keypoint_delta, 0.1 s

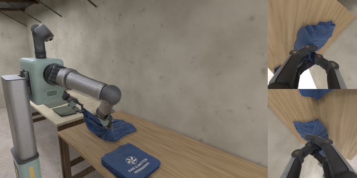R -183 595 1198, 12 75 65, -76 49 -43, 0, tips 0 11 138, 23 -10 141, 0 20 153, -23 -10 141. L -487 594 1496, 66 74 15, 38 -49 78, 0, tips 0 4 143, 23 4 142, 0 -13 148, -23 2 143. Base. Camera 804, 0 24 97, 100 -1 0

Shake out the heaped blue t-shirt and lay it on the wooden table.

R479530480507498501507499501t500506497i500499499m500469487r500500500 L482529478500499507500500508t500485491i500499500m500517493r500502499 B500500500
